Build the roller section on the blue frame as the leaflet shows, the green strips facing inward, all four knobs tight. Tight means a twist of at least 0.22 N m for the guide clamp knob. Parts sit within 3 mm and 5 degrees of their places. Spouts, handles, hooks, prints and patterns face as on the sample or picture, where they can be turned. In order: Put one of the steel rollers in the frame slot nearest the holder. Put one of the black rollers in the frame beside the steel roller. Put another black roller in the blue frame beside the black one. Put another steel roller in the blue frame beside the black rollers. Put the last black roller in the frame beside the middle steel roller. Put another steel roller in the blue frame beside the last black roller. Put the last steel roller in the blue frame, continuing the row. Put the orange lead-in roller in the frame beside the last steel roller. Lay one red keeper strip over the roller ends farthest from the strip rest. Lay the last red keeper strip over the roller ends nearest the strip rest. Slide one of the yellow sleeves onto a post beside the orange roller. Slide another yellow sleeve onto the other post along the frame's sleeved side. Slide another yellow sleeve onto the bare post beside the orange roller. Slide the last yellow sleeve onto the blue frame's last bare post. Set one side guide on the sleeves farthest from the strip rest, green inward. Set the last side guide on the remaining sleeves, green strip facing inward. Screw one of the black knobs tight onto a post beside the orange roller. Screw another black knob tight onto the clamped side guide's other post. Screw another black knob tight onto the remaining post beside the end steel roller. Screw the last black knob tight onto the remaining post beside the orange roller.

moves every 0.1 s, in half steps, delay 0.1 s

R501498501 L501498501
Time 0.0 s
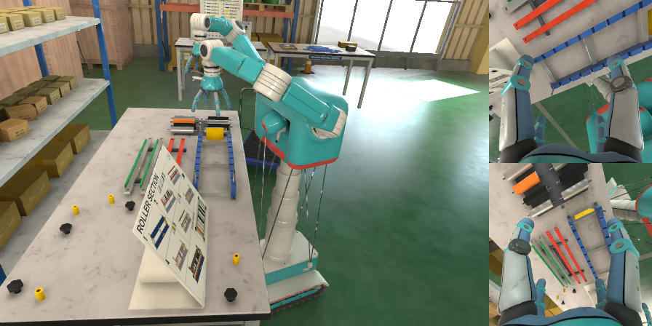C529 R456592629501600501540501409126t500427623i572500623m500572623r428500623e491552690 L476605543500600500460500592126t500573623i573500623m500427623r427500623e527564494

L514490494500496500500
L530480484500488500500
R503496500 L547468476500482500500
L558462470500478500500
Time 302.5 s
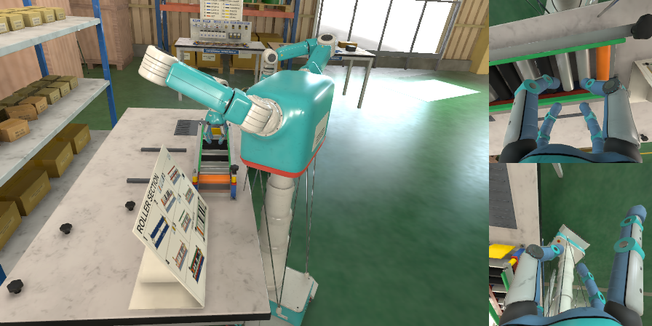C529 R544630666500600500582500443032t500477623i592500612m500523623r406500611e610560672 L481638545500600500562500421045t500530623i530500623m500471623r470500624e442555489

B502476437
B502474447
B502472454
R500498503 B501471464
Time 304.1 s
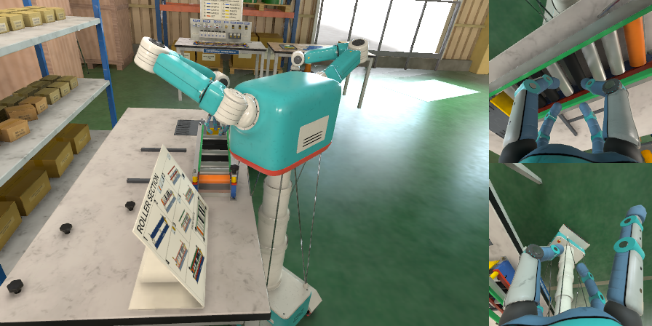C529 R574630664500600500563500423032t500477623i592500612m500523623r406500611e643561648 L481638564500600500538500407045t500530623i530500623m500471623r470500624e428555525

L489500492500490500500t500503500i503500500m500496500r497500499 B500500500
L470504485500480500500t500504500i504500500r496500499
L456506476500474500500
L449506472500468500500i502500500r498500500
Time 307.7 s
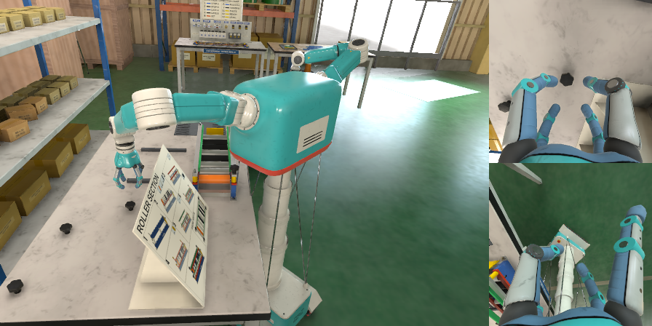C529 R574630664500600500563500423032t500477623i592500612m500523623r406500611e643561649 L410657484500600500550500586053t500534623i534500623m500467623r466500623e451569436

L490546484500476500500
L497544494500484500500
L500526500
L500508500500498503500
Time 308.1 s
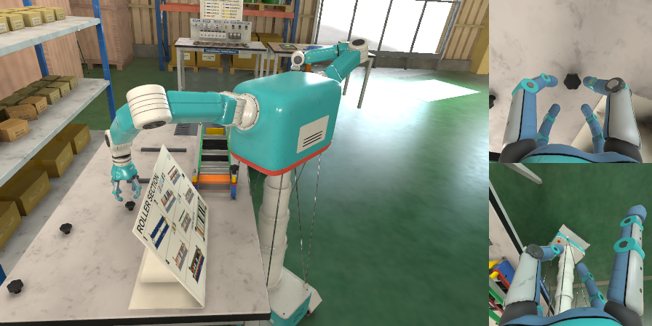C529 R574630664500600500563500423032t500477623i592500612m500523623r406500611e643561649 L408667481501600500536500593053t500534623i534500623m500467623r466500623e447569439

L501498499
L501496499500500500500
hold
hold
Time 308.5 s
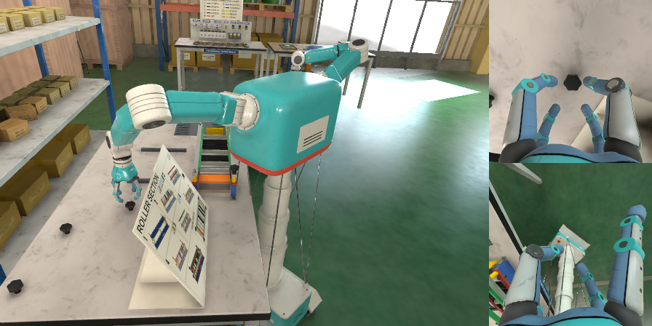C529 R574630664500600500563500423032t500477623i592500612m500523623r406500611e643561648 L408667481500600500536500593053t500534623i534500623m500467623r466500623e447569439

hold
hold
L500498500
hold
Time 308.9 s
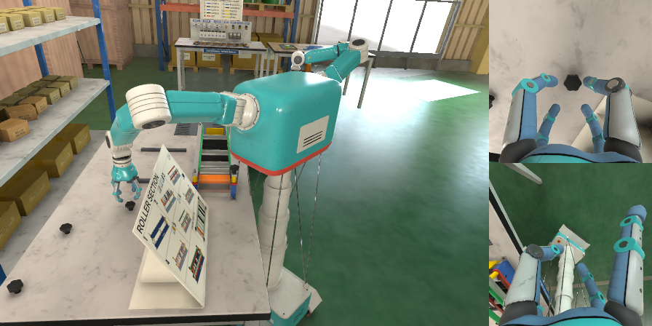C529 R574630664500600500563500423032t500477623i592500612m500523623r406500611e643561649 L408667481500600500536500593053t500534623i534500623m500467623r466500623e447569439

hold
L500498500
hold
hold
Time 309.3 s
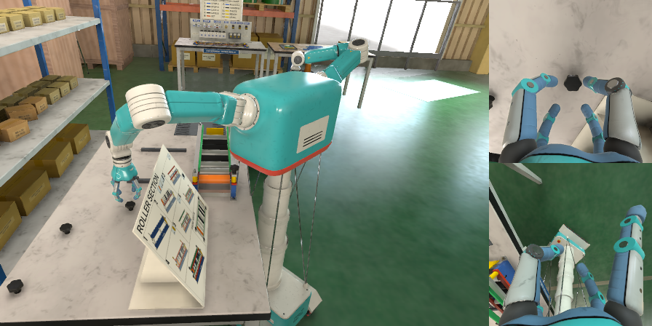C529 R574630664500600500563500423032t500477623i592500612m500523623r406500611e643561649 L408667481500600500536500593053t500534623i534500623m500467623r466500623e446569440

L504514499500498500500
L508530500
L506538500500498500500
L503536500
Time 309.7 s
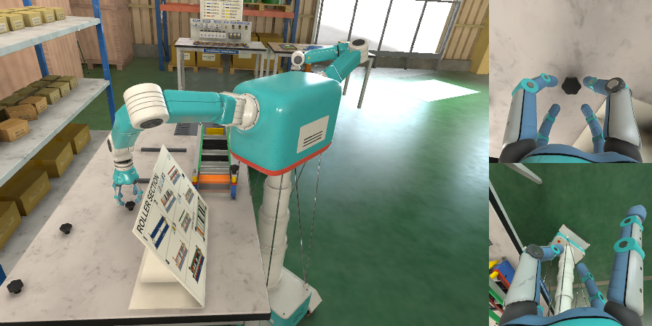C529 R574630664500600500563500423032t500477623i592500612m500523623r406500611e643561649 L409671481500600500535500594053t500534623i534500623m500467623r466500623e445569441

L503532500
L503526500
L501514499500498500500
hold
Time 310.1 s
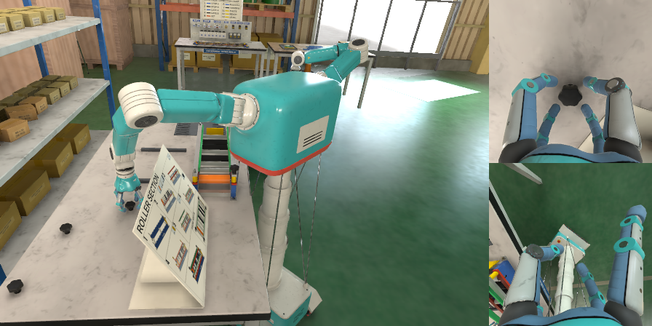C529 R574630664500600500563500423032t500477623i592500612m500523623r406500611e643561648 L409678481500600500534500594053t500534623i534500623m500467623r466500623e440570445

hold
Lt500497500i496500500m500503500r503500500
Lt500496500i495500500m500504500r504500500
Lr504500500
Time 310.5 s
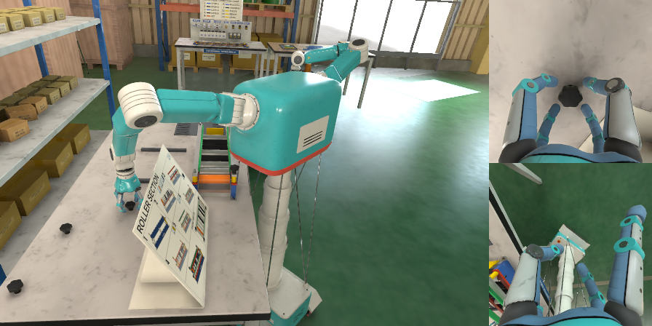C529 R574630664500600500563500423032t500477623i592500612m500523623r406500611e643561648 L409679481500600500533500594051t500532623i532500623m500468623r468500623e440570445

Lt500496500i495500500m500504500r504500500
Lt500496500i495500500m500504500r504500500
L500498500i495500500m500504500r504500500
Lt500496500i495500500m500504500r504500500
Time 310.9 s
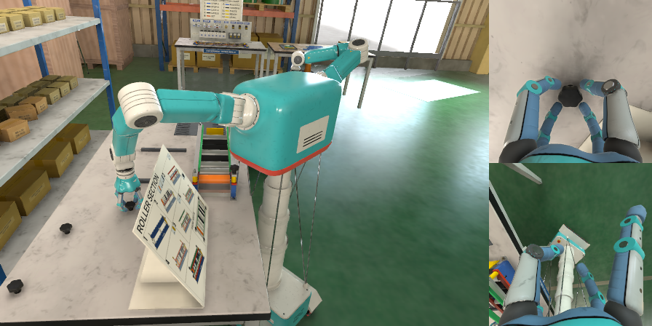C529 R574630664500600500563500423032t500477623i592500612m500523623r406500611e643561648 L409679481500600500533500594041t500527623i527500623m500472623r472500623e440570445

Lt500496500i495500500m500504500r504500500
Li495500500m500504500r504500500
Lt500496500i495500500m500504500r504500500
Lt500496500i495500500m500504500r504500500
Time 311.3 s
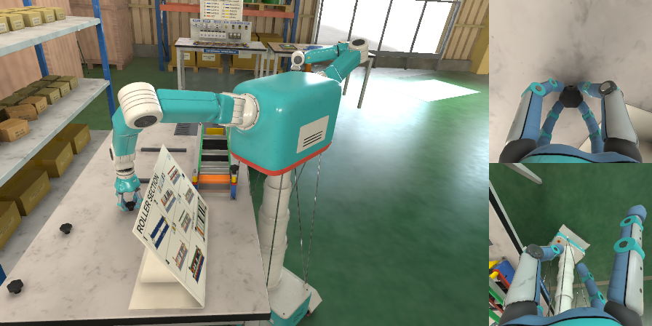C529 R574630664500600500563500423032t500477623i592500612m500523623r406500611e643561648 L409679481500600500533500594033t500523623i522500623m500477623r476500623e440570445

Li500500499m500504500r499500500
Lt500496498i492500496m500507497r508500497
Lt500486493i477500488m500521489r523500489
Lt500477486i466500477m500533478r534500478
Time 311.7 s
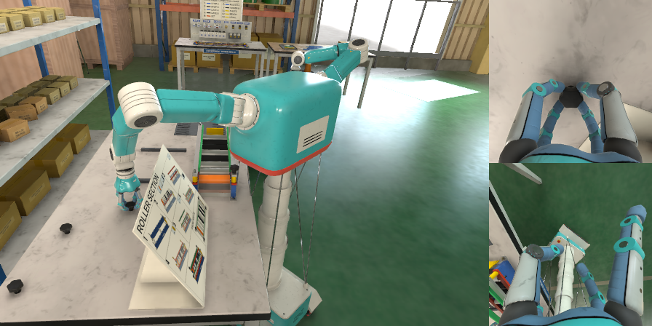C529 R574630664500600500563500423032t500477623i592500612m500523623r406500611e643561648 L409679481500600500533500594029t500521623i520500623m500479623r477500623e440570445

Lt500475484i464500474m500535475r536500475
Lm500534476
Lt500476485i465500475
hold
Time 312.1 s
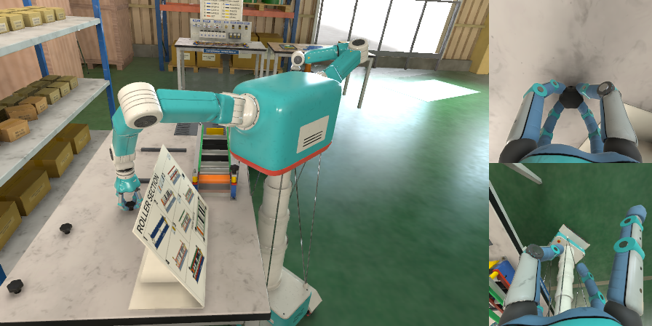C529 R574630664500600500563500423032t500477623i592500612m500523623r406500611e643561648 L409679481500600500533500594026t500520622i519500622m500480622r479500622e440570445

hold
L500470500
L501440501
L506414506501498501500
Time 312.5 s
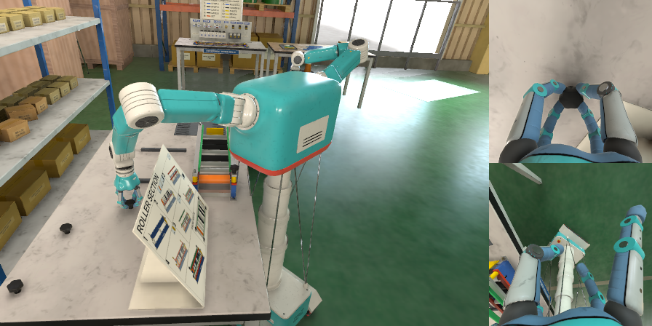C529 R574630664500600500563500423032t500477623i592500612m500523623r406500611e643561648 L409675482500600500533500594026t500520622i519500622m500480622r479500622e441570444

L511404514500492500500
L523412537500482500500
L534432559500472500500
L541452572500466500500
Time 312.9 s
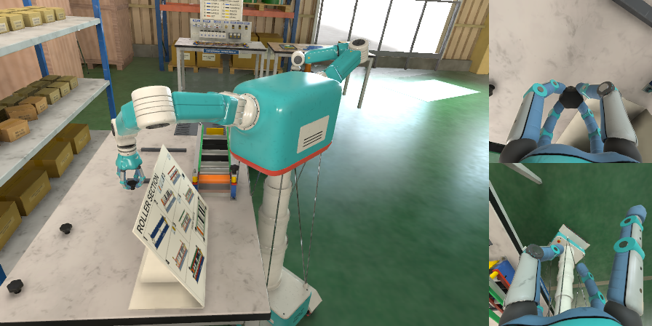C529 R575630664500600500563500423032t500477623i592500612m500523623r406500611e643561649 L413657487499600500525500597026t500520622i519500622m500480622r479500622e450568437

L544464578500466500500
L546470579500464500500
L546470579501464499500
L546470579501464499500
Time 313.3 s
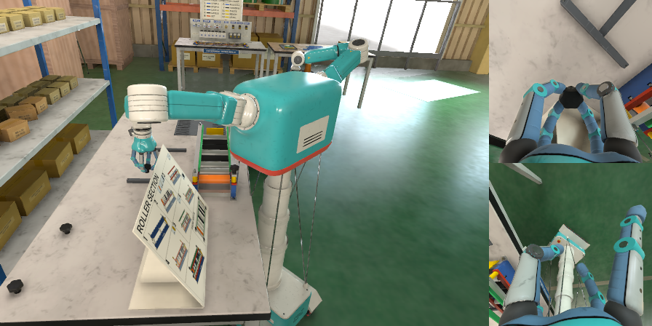C529 R574630664500600500563500423032t500477623i592500612m500523623r406500611e643561648 L422649504499600500499500600026t500520622i519500622m500480622r479500622e446567441

L544472578501462499500
L546474576500462500500
L547476578500464500500
L547478578501464499500
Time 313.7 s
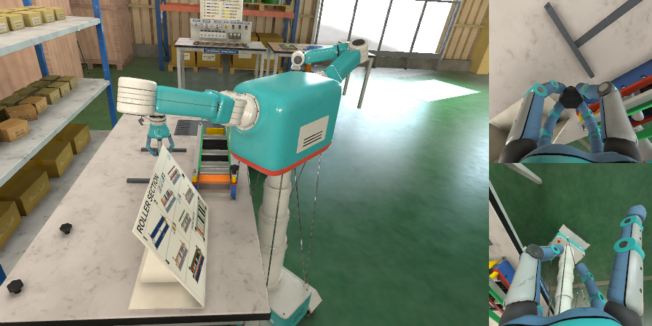C529 R574630664500600500563500423032t500477623i592500612m500523623r406500611e643561648 L432644520499600500473500596026t500520622i519500622m500480622r479500622e436566451

L546480579501462499500
L544482578501462499500
L546484576500462500500e464486594
L547488578501464501500e471484601
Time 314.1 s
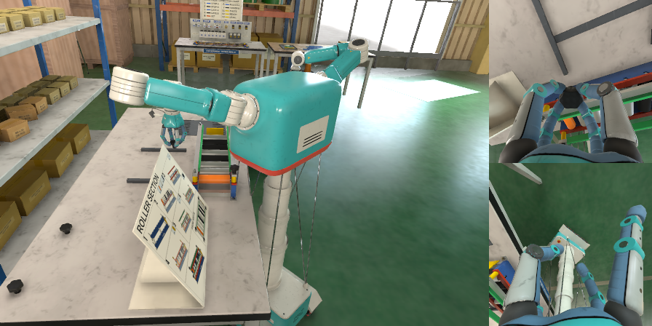C529 R574630664500600500563500423032t500477623i592500612m500523623r406500611e643561648 L441640537500600500448500585026t500520622i519500622m500480622r479500622e426565468

L547490578501464501500
L547492578501462499500
L546494576501462499500
L547496578501464499500
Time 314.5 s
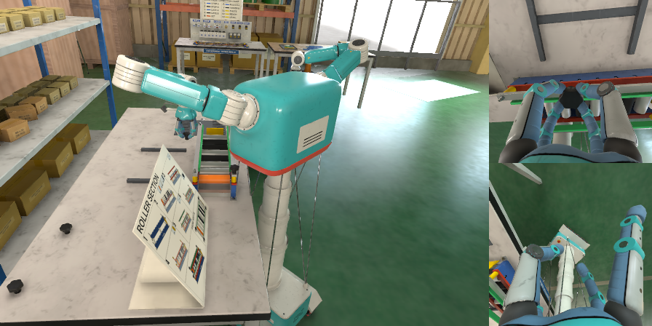C529 R574630664500600500563500423032t500477623i592500612m500523623r406500611e643561648 L451639554500600500427500568026t500520622i519500622m500480622r479500622e421562490

L547496578501464499500e509494605
L547498578500464500500
L546498576500464500500
L546498576501464499500
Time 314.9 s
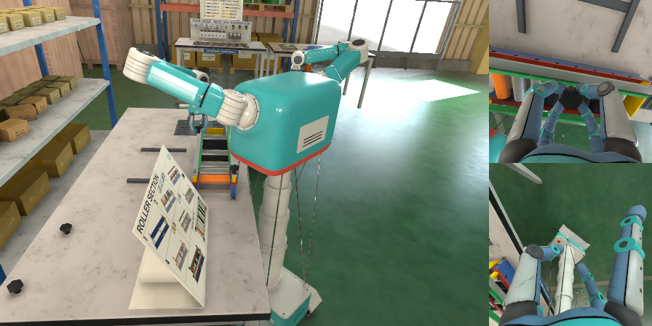C529 R574630664500600500563500423032t500477623i592500612m500523623r406500611e643561648 L460639571500600500412500547026t500520622i519500622m500480622r479500622e422561512

L546496576503464500500
L547498578501464501500
L547498578500464500500
L546498576500464500500
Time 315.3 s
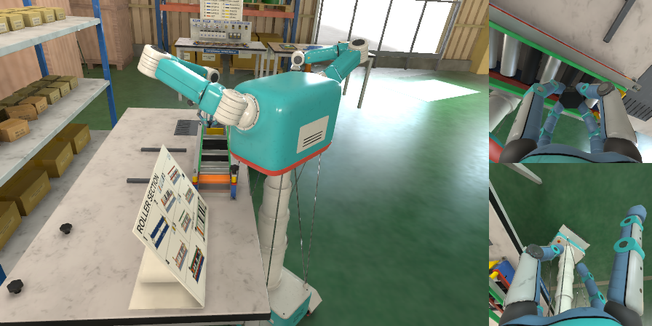C529 R574630664500600500563500423032t500477623i592500612m500523623r406500611e643561648 L470639588500600500402500522026t500520622i519500622m500480622r479500622e428562531

L546496576501464499500e548498570
L548496576501464499500e554500570
L548498576501464501500
L546498576501464501500
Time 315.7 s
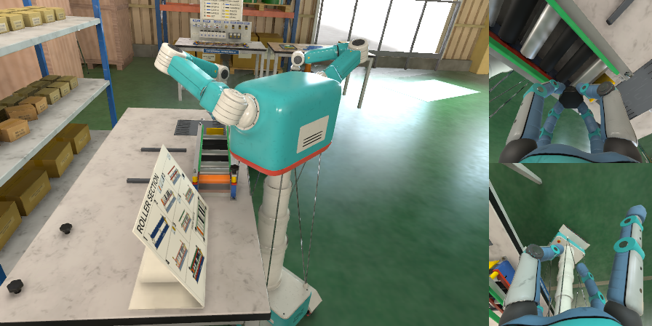C529 R574630664500600500563500423032t500477623i592500612m500523623r406500611e643561648 L480639605500600500400500495026t500520622i519500622m500480622r479500622e438562547

L544498575501464499500
L546498573501464499500
L543498570500468500500
L537500559500474500500
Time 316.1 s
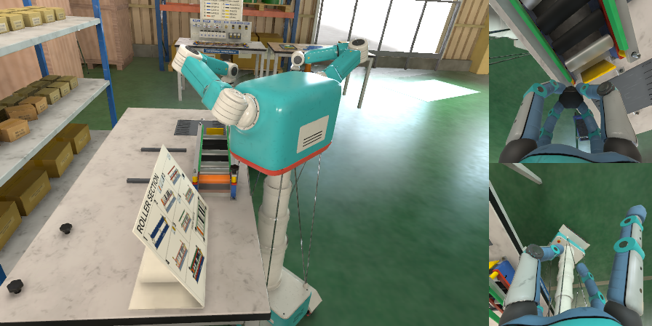C529 R574630664500600500563500423032t500477623i592500612m500523623r406500611e643561649 L489639621500600500405500468026t500520622i519500622m500480622r479500622e451565560

L529504545501478501500
L514512525501486501500
L504520510
L501514501i466500476r535500475
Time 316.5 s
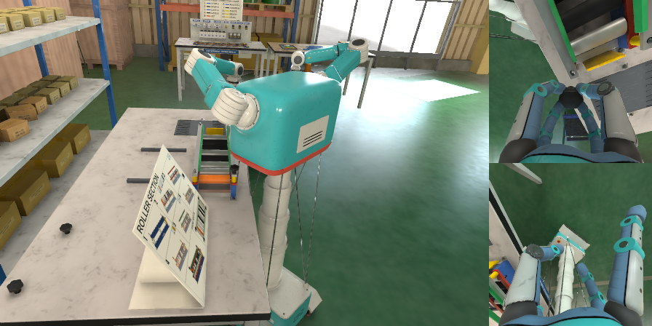C529 R574630664500600500563500423032t500477623i592500612m500523623r406500611e643561648 L494641630499600500410499456026t500520622i519500622m500480622r479500622e462569568

hold
hold
hold
hold
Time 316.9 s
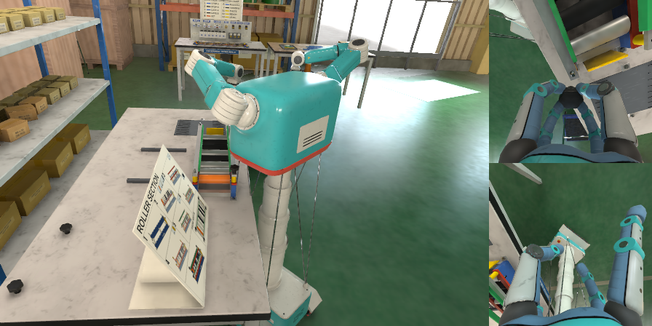C529 R574630664500600500563500423032t500477623i592500612m500523623r406500611e643561648 L494643630499600500410499456026t500520622i519500622m500480622r479500622e462570568

L491508486
L486518475
L487522476
L494520486
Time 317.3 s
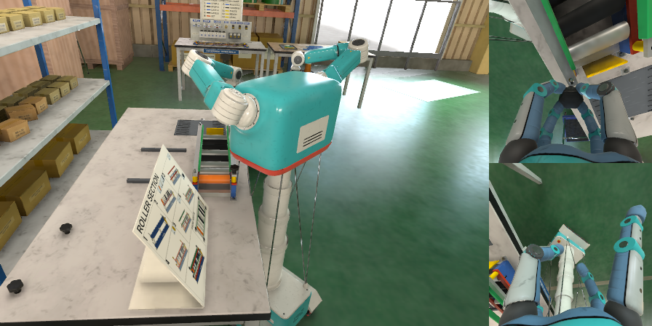C529 R574630664500600500563500423032t500477623i592500612m500523623r406500611e643561648 L492645626499600500410500456026t500520622i519500622m500480622r479500622e459570567

L500514497
L501508501
L501504501
L501502501
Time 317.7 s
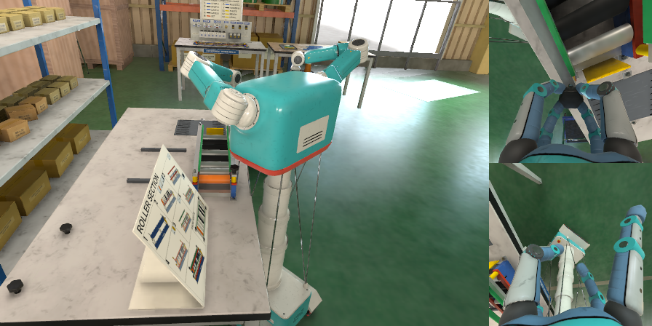C529 R574630664500600500563500423032t500477623i592500612m500523623r406500611e643561649 L492649626499600500410500456026t500520622i519500622m500480622r479500622e458572566

L503502503
L503502503
L501502501
L501504501501500499500
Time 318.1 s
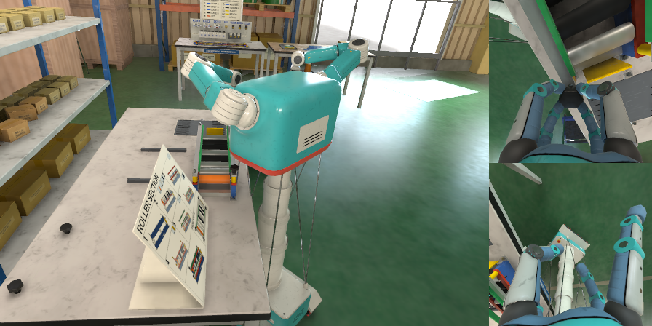C529 R574630664500600500563500423032t500477623i592500612m500523623r406500611e643560648 L492649626499600500410499456026t500520622i519500622m500480622r479500622e459573567

L500504500
L501502499
hold
L501498501
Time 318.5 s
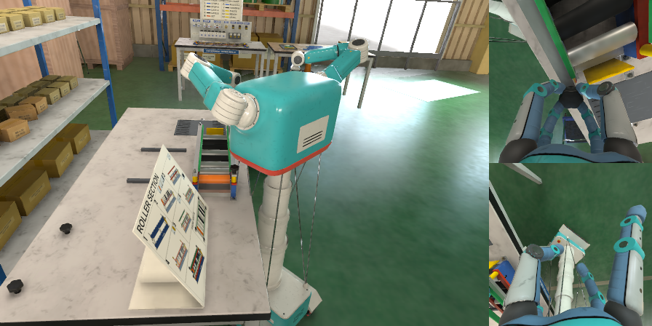C529 R574630664500600500563500423032t500477623i592500612m500523623r406500611e643561648 L492651626500600500410500456026t500520622i519500622m500480622r479500622e458573567

hold
hold
L501500501500514500500t500479488i469500480m500531479r532500479
L501502501500536500500t500481489i472500483m500529481r530500481
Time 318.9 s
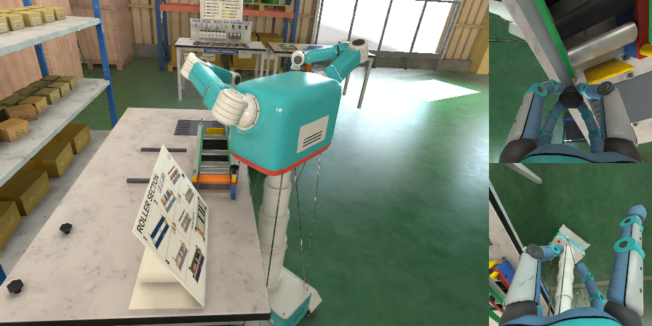C529 R574630664500600500563500423032t500477623i592500612m500523623r406500611e643561648 L492651626500600500410500457026t500520622i519500622m500480622r479500622e458573567

L501502501500566500500t500482491i473500485m500527484r528500484
L501502501500592500500t500483491i475500486m500525485r526500485
L501502501500606500500t500484492i476500487m500524486r525500486
L501502501500610500500
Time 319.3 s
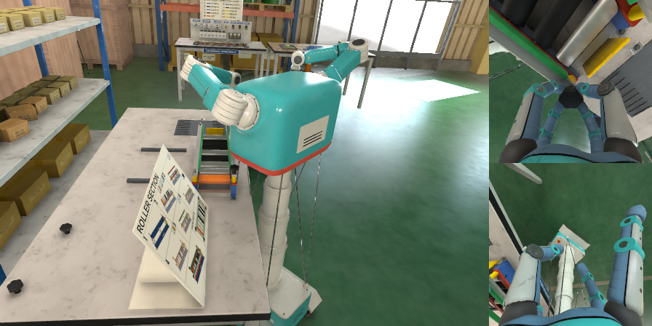C529 R574630664500600500563500423032t500477623i592500612m500523623r406500611e643560648 L492651626500600500400500509027t500520622i519500622m500480622r479500622e457575567

L501502501500610500500i477500488m500523487r524500487
L501502501500610500500t500485492
L503502500500610500500
L503502500500610500500t500485493
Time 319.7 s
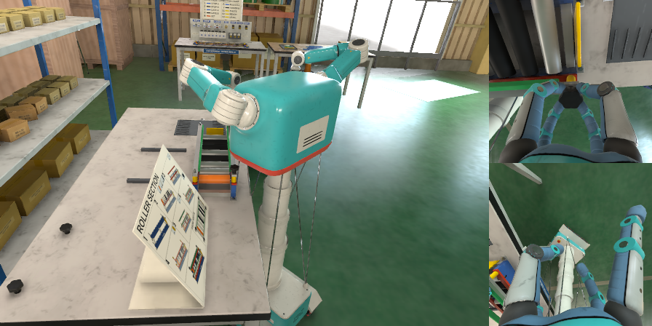C529 R574630664500600500563500423032t500477623i592500612m500523623r406500611e643561649 L491651626500600500436500577027t500520622i519500623m500480622r479500622e456578566

L503502500500610500500m500522488r523500488
L503502500500610500500i478500489
L503502500500610500500
L503502500500610500500
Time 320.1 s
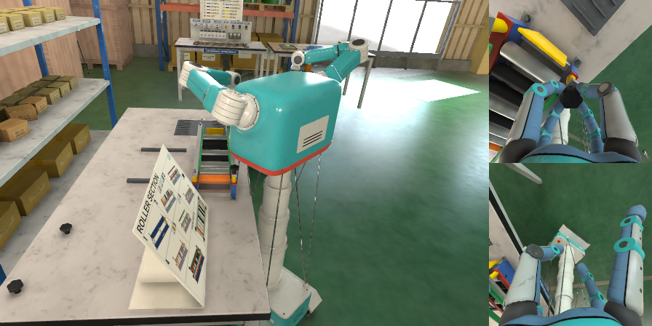C529 R574630664500600500563500423032t500477623i592500612m500523623r406500611e643561649 L491651626500600500511500599027t500521622i519500623m500480622r479500622e455580566

L503502500500610500500
L504502499500610500500
L504502499500610500500
L503502497500612500500
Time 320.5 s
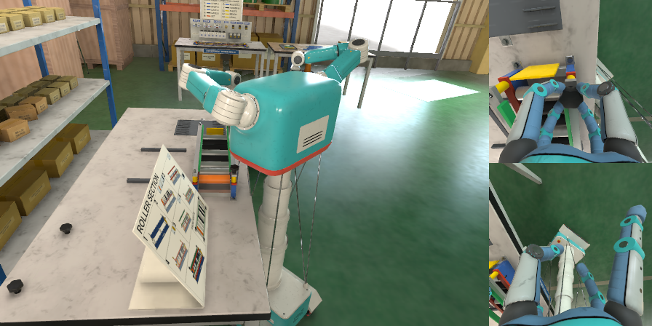C529 R574630664500600500563500423032t500477623i592500612m500523623r406500611e643561648 L491651626499600501578500562027t500520622i519500623m500480622r479500622e455582566

L503502497500612500500
L503502497500610500500
L503502497499610501500
L501502499499610501500
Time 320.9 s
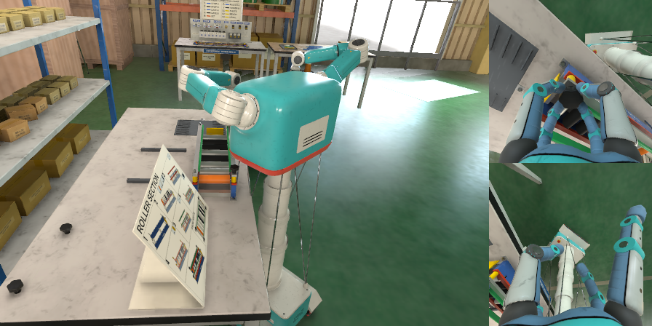C529 R574630664500600500563500423032t500477623i592500612m500523623r406500611e643561648 L492651626500600501599500487027t500520622i519500623m500480622r479500622e454584566

L501502499499610501500
L501502499500602500500
L500502497500566500500
hold
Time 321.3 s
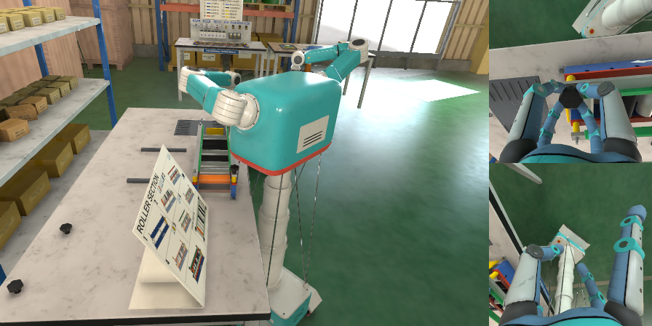C529 R574630664500600500563500423032t500477623i592500612m500523623r406500611e643561648 L492651626500600501564501423027t500520622i519500623m500480622r479500622e454585566

hold
hold
L501500499t500492497i488500495m500512495r512500495
L501498499499498501500t500499500i499500500m500501500r501500500
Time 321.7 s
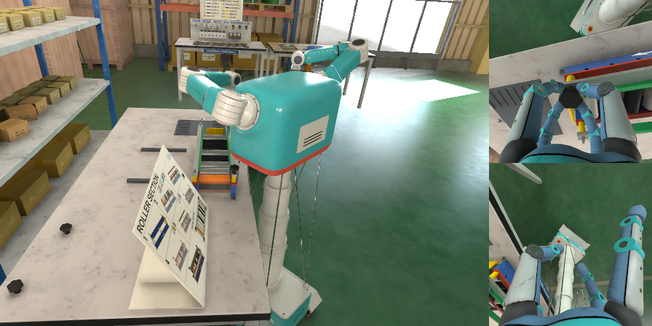C529 R574630664500600500563500423032t500477623i592500612m500523623r406500611e643561649 L492651626500600501561501420027t500521622i519500623m500480622r479500622e454585566

L500496497499496501500t500501500i501500500m500499500r499500500
L500496497500488500500t500503500i503500500m500498500r498500500
L500496497500452500500m500498500r498500500
L501496499500412500500
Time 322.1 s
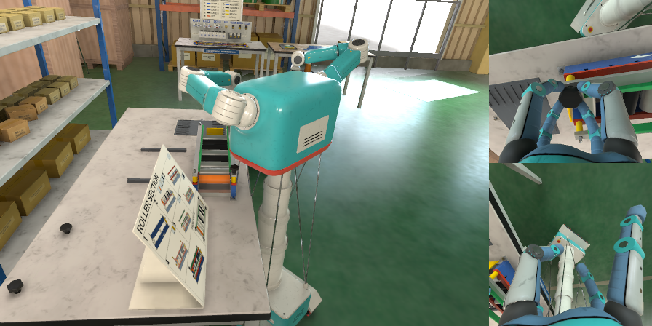C529 R574630664500600500563500423032t500477623i592500612m500523623r406500611e643561649 L492651626500600500564501423031t500523623i522500623m500477623r477500623e454585566

L500498500500392500500i501500500
L500498500500390500500m500499499
L500496500501390499500t500501500i503500500m500499500r499500500
L501496499501388499500m500498500
